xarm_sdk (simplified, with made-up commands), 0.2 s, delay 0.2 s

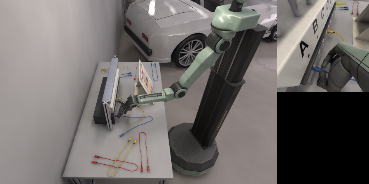R 731 -162 869, 57 6 -82, -41 -84 -35, 3, tips 22 40 129, 25 69 132, 8 55 76, -14 52 68. Base. Camera 933 743 1977, -28 -67 -68, -92 40 -1
arm.set_servo_cartesian([730.5, -161.9, 869.4, -157.2, -26.9, -36.7])
arm.set_gripper_position(22)
arm.move_thumb(22.0, 39.5, 129.4)
arm.move_index(24.5, 68.6, 132.3)
arm.move_middle(8.3, 54.5, 75.9)
arm.move_ring(-14.1, 52.2, 67.6)
base.move(0.0, 0.0, 0.0)

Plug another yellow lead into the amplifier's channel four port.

arm.set_servo_cartesian([705.2, -131.7, 907.2, -156.5, -25.1, -21.8])
arm.set_gripper_position(78)
arm.move_thumb(22.0, 34.2, 128.8)
arm.move_index(23.1, 76.2, 130.6)
arm.move_middle(8.2, 54.3, 84.0)
arm.move_ring(-14.1, 50.8, 74.2)
base.move(0.1, 0.0, 0.0)
